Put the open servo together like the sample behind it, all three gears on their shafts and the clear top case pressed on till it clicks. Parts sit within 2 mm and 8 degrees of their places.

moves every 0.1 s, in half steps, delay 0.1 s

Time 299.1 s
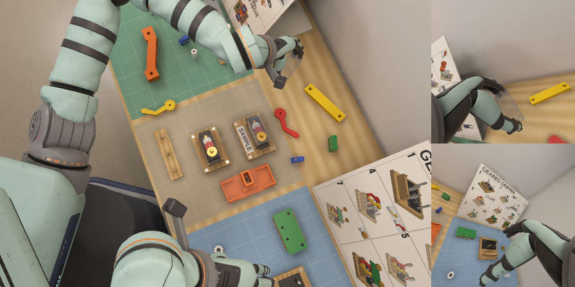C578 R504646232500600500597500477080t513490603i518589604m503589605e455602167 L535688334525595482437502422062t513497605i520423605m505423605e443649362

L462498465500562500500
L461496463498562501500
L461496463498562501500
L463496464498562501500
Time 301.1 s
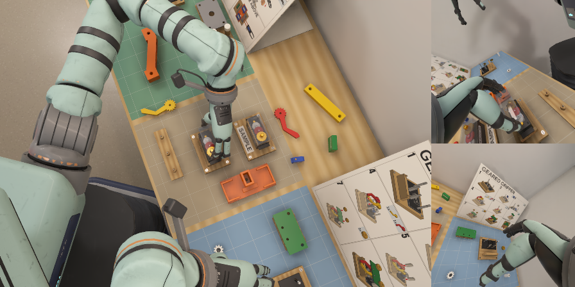C578 R504646232500600500597500477080t513490603i518589604m503589605e455602167 L491693293472595486461502592062t512497605i520423605m505423605e440668364

L497510499
hold
hold
Lt501490500
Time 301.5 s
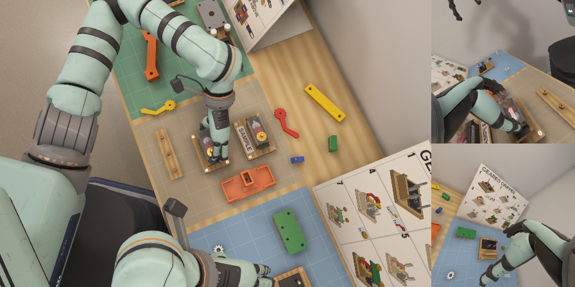C578 R504646232500600500597500477080t513490603i518589604m503589605e455602167 L491695293471595486461502592062t512497605i520423605m505423605e440669364

hold
L500500500500502500500
L502504499
L500506500
L497506499
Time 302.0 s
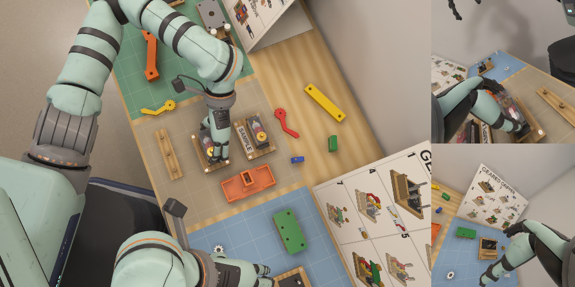C578 R504646232500600500597500477080t513490603i518589604m503589605e455602167 L492696293471595486462502592062t513497605i520423605m505423605e440669364

L497506499
L497504499
L497504499
L497502499
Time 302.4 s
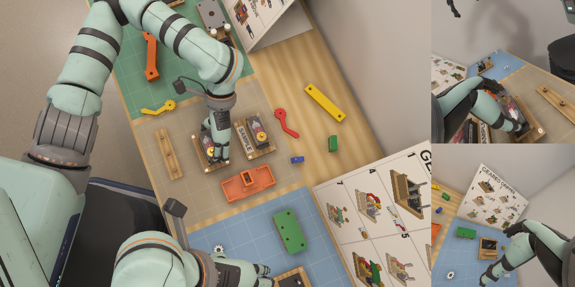C578 R504646232500600500597500477080t513490603i518589604m503589605e455602167 L492698293471595486462502592062t513497605i520423605m505423605e440670364

L497502499
L497502499
L497502499
L497502499
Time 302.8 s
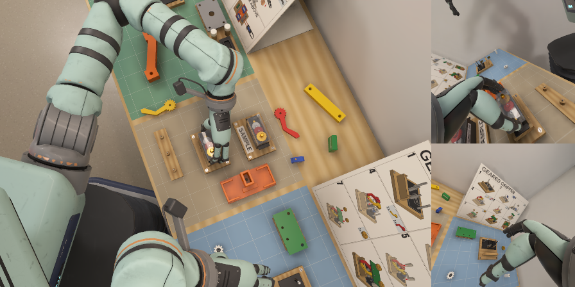C578 R504646232500600500597500477080t513490603i518589604m503589605e455602167 L492699293471595486462502592062t513497605i520423605m505423605e440670364

hold
hold
hold
L497494499
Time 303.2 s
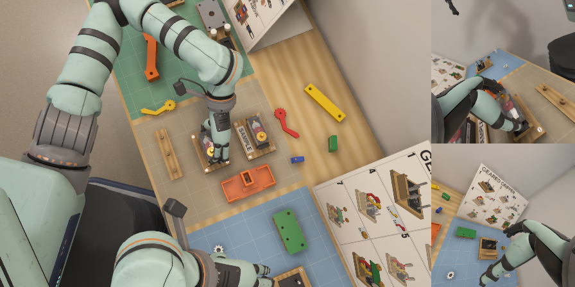C578 R504646232500600500597500477080t513490603i518589604m503589605e455602167 L492700293471595486462502592062t514497605i520423605m505423605e440671364

L497490499
L497490499
hold
hold
Lt500495500i500502500m500503499
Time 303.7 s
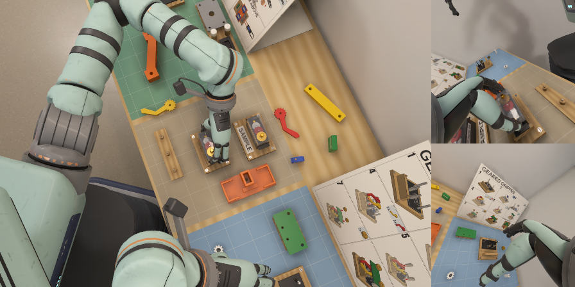C578 R504646232500600500597500477080t513490603i518589604m503589605e454602167 L492699293471595486462502592062t513497605i520423605m505423606e440670364

Lt501500500i501500500m501500500
Lt500501500i500499500m500499500
Lt500502500i500498500m500498500
Lt500502500i500498500m500498500
Lt500502500i500497500m500497500
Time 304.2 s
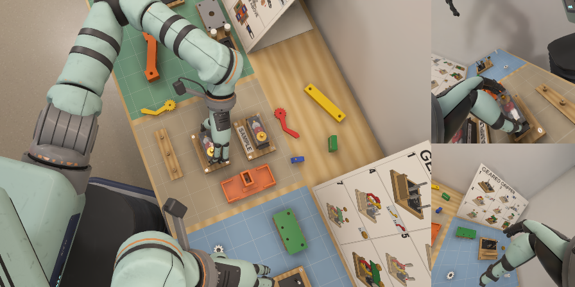C578 R504646232500600500597500477080t513490603i518589604m503589605e455602167 L492699293471595486462502592066t513500605i520421605m505421605e440670364

Lt500502500i500496500m500497500
Lt500502500i500497500
Lt500502500
Lt500502500m500499500
L497488499
L497474499
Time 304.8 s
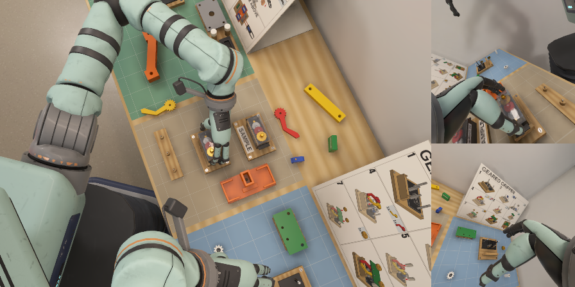C578 R504646232500600500597500477080t513490603i518589604m503589605e455602167 L492698293471595486462502592073t513503605i520417605m505418605e440670364

L493454498
L487432494
L472426487
L452434479
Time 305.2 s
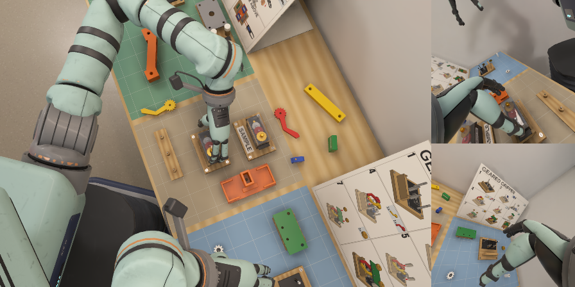C578 R504646232500600500597500477080t513490603i518589604m503589605e455602167 L490687292472595486462502592074t513504605i520417605m505418605e440665364

L447450479
L458468484
L472482489
hold
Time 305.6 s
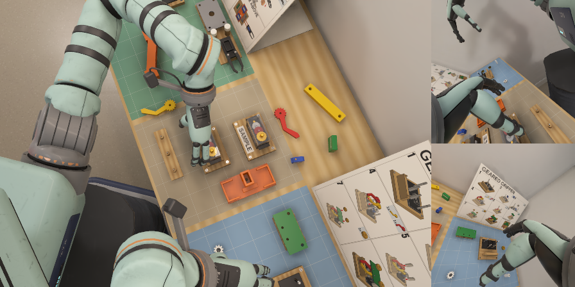C578 R504646232500600500597500477080t513490603i518589604m503589605e455602167 L481678289472595486462502592074t513504605i520417605m505418605e439665364

hold
hold
hold
hold
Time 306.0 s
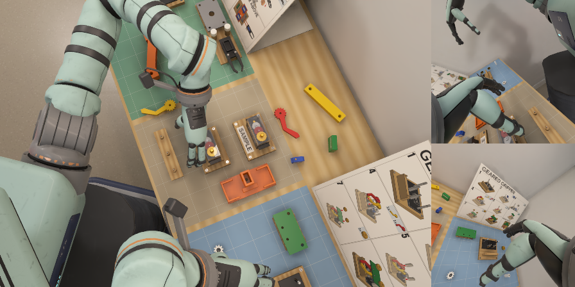C578 R505646232500600500597500477080t513490603i518589604m503589605e455602167 L480678288471595486462502592074t513504605i520417605m505418605e438665364

hold
hold
hold
hold
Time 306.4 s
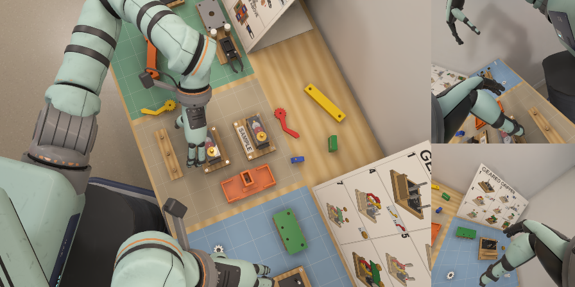C578 R504646232500600500597500477080t513490603i518589604m503589605e455602167 L480678288471595486462502592074t513504605i520417605m505418605e438665364

hold
hold
hold
hold
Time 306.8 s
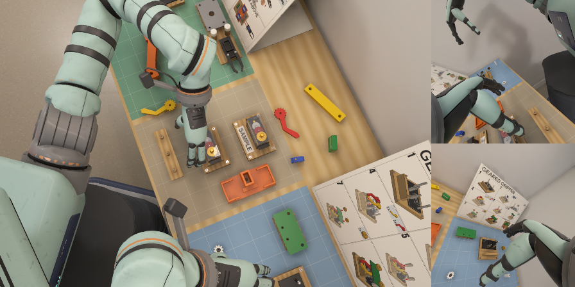C578 R504646232500600500597500477080t513490603i518589604m503589605e455602167 L480678288471595486462502592074t513504605i520417605m505418605e438665364

done
